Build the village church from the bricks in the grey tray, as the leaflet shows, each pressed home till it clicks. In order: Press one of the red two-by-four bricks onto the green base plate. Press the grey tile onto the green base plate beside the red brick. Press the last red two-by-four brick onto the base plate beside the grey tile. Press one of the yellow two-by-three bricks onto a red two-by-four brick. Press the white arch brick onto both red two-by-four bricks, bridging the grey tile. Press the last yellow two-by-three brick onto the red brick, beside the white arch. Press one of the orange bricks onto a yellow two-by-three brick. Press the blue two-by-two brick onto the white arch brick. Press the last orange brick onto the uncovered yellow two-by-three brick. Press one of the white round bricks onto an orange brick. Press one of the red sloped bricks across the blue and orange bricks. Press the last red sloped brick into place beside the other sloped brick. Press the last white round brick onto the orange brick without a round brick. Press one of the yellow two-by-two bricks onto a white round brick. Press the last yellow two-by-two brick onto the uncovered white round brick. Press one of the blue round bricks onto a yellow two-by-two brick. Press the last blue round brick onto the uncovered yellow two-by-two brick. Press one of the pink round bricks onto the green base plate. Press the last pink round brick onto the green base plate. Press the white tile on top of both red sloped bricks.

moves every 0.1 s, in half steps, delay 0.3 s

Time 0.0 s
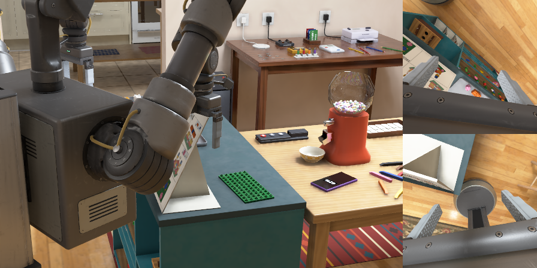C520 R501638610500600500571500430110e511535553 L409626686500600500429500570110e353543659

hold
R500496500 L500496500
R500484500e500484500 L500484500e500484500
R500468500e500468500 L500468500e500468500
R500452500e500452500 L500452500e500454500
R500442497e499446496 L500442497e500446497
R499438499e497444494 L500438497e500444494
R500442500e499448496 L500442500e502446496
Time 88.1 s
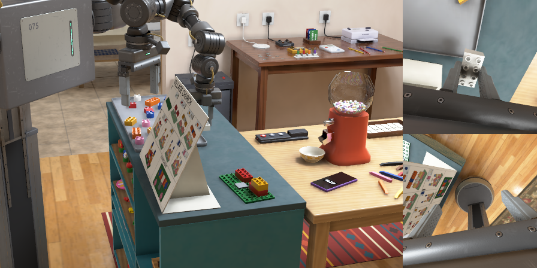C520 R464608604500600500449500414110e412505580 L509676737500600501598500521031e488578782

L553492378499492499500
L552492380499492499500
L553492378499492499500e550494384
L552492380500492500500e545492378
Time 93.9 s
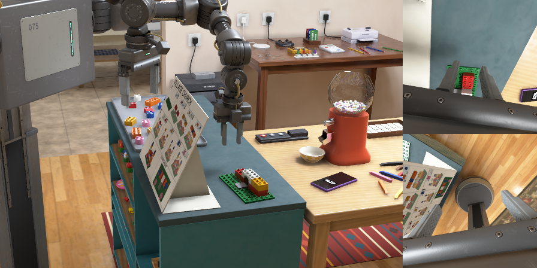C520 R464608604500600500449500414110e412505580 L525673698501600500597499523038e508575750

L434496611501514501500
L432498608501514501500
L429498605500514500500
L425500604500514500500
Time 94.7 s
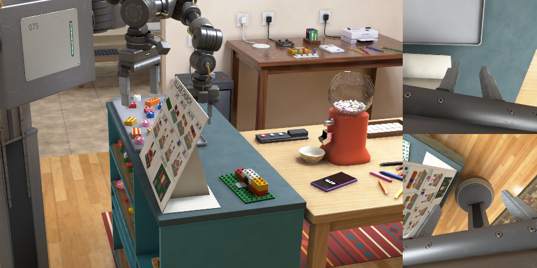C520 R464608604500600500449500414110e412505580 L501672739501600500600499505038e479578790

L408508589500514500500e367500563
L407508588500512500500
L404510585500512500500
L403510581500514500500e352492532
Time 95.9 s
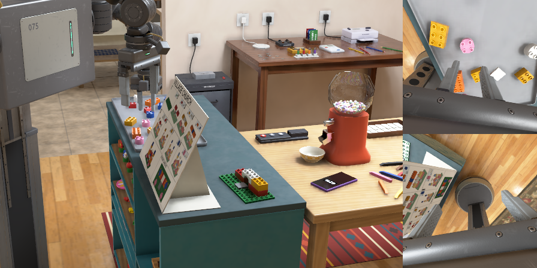C520 R464608604500600500449500414110e412505580 L448677787500600500598500478038e401576810

L464520529500506500500e494468497
L477520519e506484500
L486520511e507492502
L494514505
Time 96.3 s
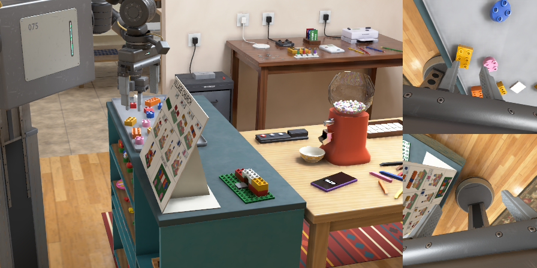C520 R464608604500600500449500414110e412505580 L438681795500600499596500474038e394570808

hold
hold
hold
L499512499
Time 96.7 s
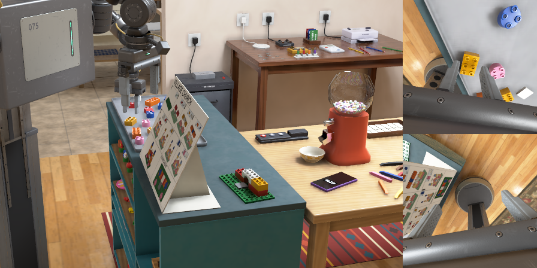C520 R464608604500600500449500414110e412505580 L436684797500600500596500473038e395569808

L500524497
L501534499
L501536499
L500532500
L499526499
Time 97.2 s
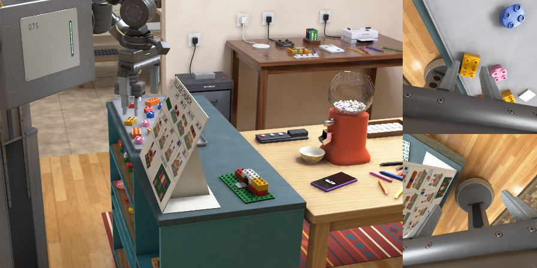C520 R464608604500600500449500414110e412505580 L436688797500600500596500473038e395572809

L500514500
hold
hold
L500500500500500500462
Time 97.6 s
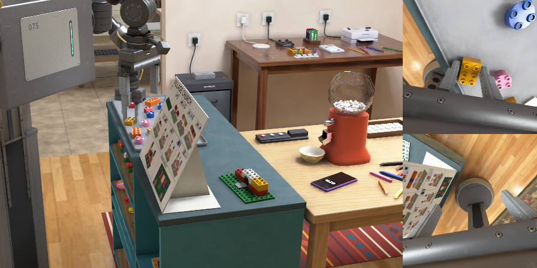C520 R464608604500600500449500414110e412505580 L436693797500600500596500473038e396576809

hold
hold
hold
hold
hold
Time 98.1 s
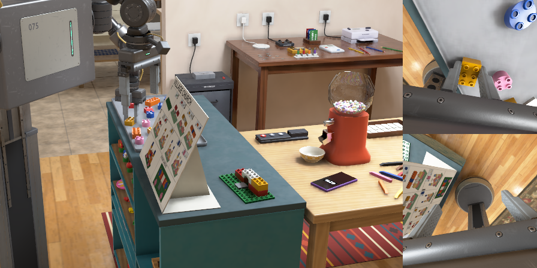C520 R464608604500600500449500414110e412505580 L436693797500600500596500473031e396577809

L500480500
L500462500
L504450496
L513454488500498500500
L532460475500496500500e530478505
L551468463500492500500e551490510
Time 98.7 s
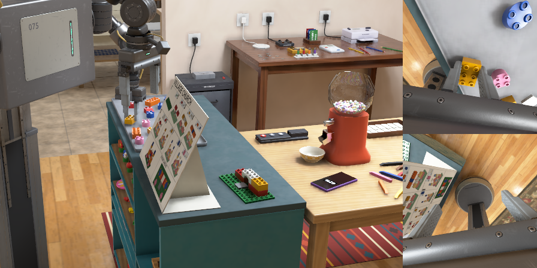C520 R464608604500600500449500414110e412505580 L436689797500600500596500473030e396572809

L571476450500490500500e576502514
L588480439500488500500e601510514
L597486431500486500500e623516511
L601488427500486500500e636516504
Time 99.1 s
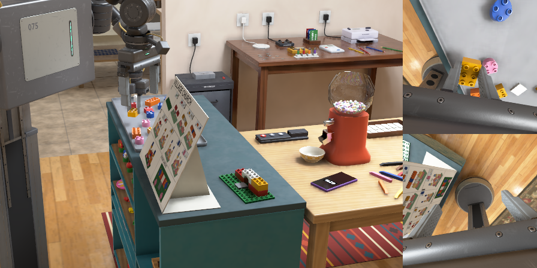C520 R464608604500600500449500414110e412505580 L443681792500600500597500476030e404568810

L603492425500486500500e642522496
L603492425500486500500e639526487
L601492424500484500500e636526479
L600492422500484500500e634522470
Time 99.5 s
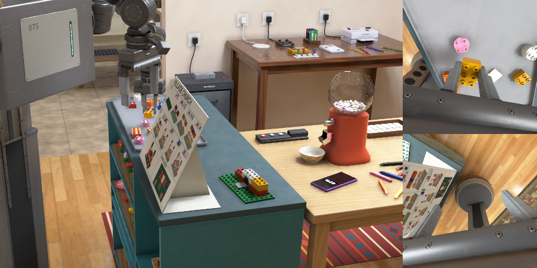C520 R464608604500600500449500414110e412505580 L460679779500600500599500484030e427571811

L596492418500484500500e630520460
L593492415500486500500e625520451
L590492409500486500500e620522444
L586492408500484500500
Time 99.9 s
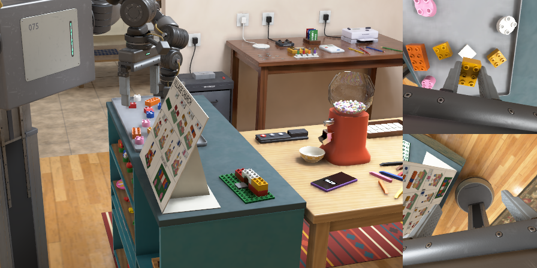C520 R464608604500600500449500414110e412505580 L479677765500600500600500494030e452576806

L582492403500484500500
L578492402500484500500
L575492396501486499500
L570492396501486499500e595504411
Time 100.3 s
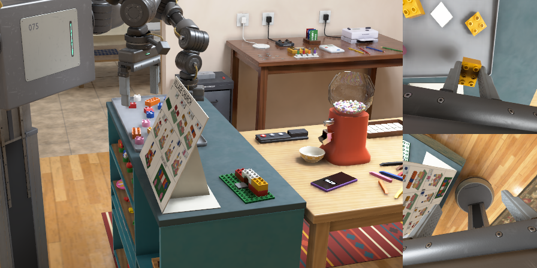C520 R464608604500600500449500414110e412505580 L496676748500600500600500504030e474579794

L567492393500486500500e588498406
L563492391499484499500
L560492389499484499500
L556492387500484500500
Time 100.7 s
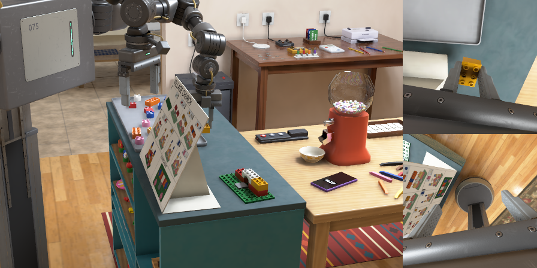C520 R465608604500600500449500414110e412505580 L509675729500600501599500514030e492580778

L554492386500486500500
L553492387500486500500
L548494394500486497500e544490392
L544498404499488499500e537484396
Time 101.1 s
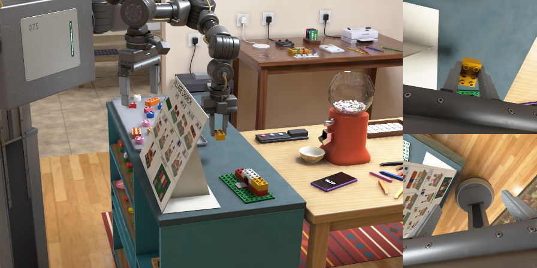C520 R464608604500600500449500414110e412505580 L520673708500600500597500524030e504581758

L539500416499490499500e527486412
L533504430500490500500
L527508444
L523508454500494500500
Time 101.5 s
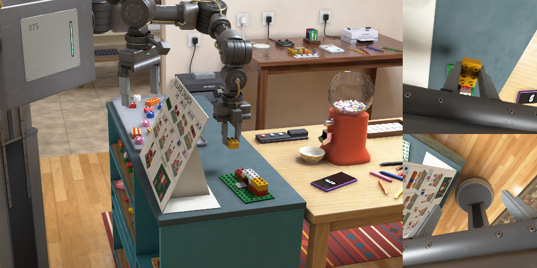C520 R465608604500600500449500414110e412505580 L529673689500600500595500532030e511579739

L515512466499496499500
L511514476
L505518487500498500500
L503522492
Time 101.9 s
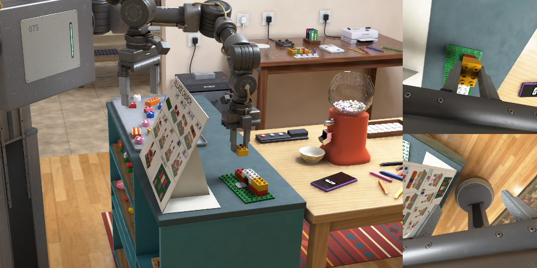C520 R464608604500600500449500414110e411506580 L534674678500600500593500536030e513581729

L500524497
L501522499
L500516500
hold
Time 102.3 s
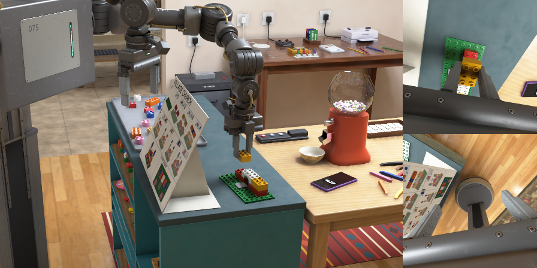C520 R464608604500600500449500414110e411506580 L535678675500600500593500537030e513583726

hold
hold
L500506503
L500514503
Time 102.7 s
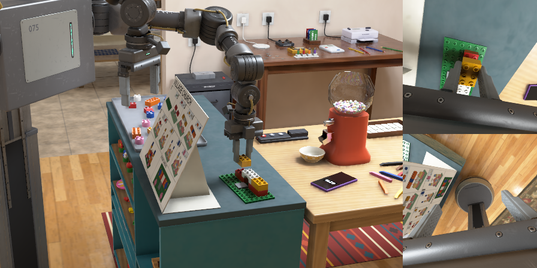C520 R464608604500600500449500414110e411506580 L535680675500600500593500537030e513585725

L501522501
L501524499
L500520497500500497500
L500516497
L499514499
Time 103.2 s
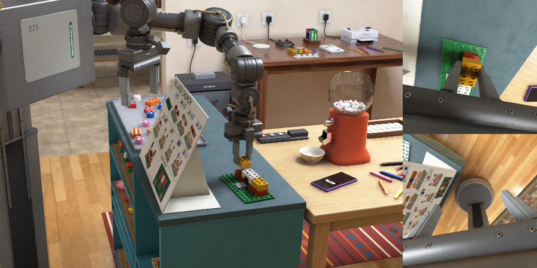C520 R464608604500600500449500414110e411506580 L535683676500600500593500537030e513587725

L500514500
L500516500
L500516500
L500524500
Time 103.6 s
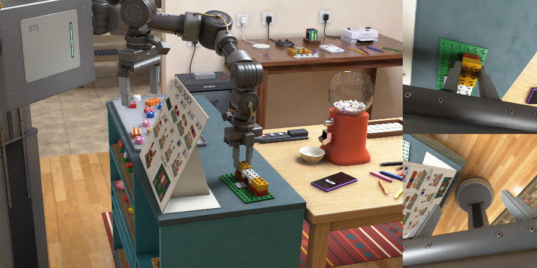C520 R464608604500600500449500414110e411506580 L535686675501600500593499537030e513589724

L500528500
L500526500
hold
hold
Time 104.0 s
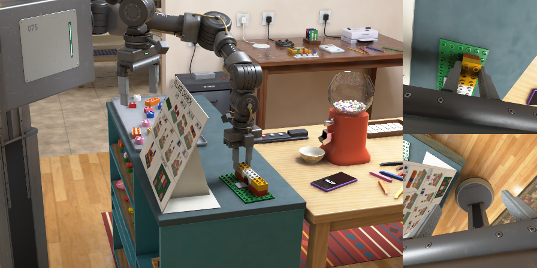C520 R464608604500600500449500414110e411506580 L535687675502600500593499537031e513589724

hold
L499512501
L500502500501500501514
L500498500
hold
